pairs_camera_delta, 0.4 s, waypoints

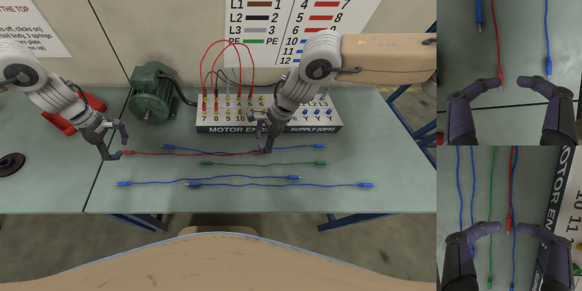R 134 -9 586, -20 54 82, -5 -84 54, 22, tips 0 -19 130, 0 19 131. L -310 12 575, 21 53 82, -6 84 -53, 22, tips 0 20 130, 0 -19 131. Base. Head 0 57. Camera 563, 0 -54 -84

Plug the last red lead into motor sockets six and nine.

R: position x=+3 y=+26 z=+35 rotation rx=+0.5 ry=+7.9 rz=-4.6 thumb thumb_x=+0 thumb_y=-1 thumb_z=+0 index index_x=+0 index_y=+0 index_z=+0 | L: position x=+0 y=+4 z=+44 rotation rx=+0.5 ry=-7.8 rz=+5.5 grip=-1 thumb thumb_x=+0 thumb_y=+0 thumb_z=+0 index index_x=+0 index_y=+0 index_z=+0 | base forward=+0 left=+0 turn_left=+0.0
